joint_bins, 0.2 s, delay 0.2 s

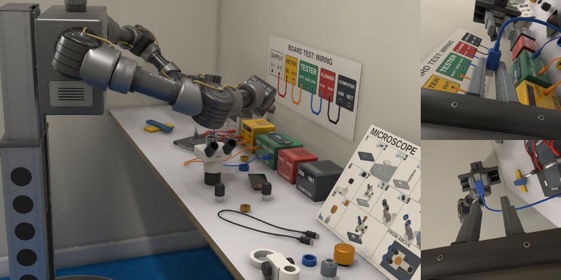R joints 69 7 -73 63 -43 37 143, 555 149 208, -25 94 -22, -8 -24 -97, 29. L joints 65 64 -106 100 31 32 -7, 547 249 207, 43 -90 7, -13 -14 -98, 15. Torso joints 705. Base. Camera 212 -1823 716, 13 94 -31, 99 -13 3

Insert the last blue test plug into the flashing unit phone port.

128 125 129 126 128 127 128 67 128 128 128 128 128 128 128 0 128 128 128 128
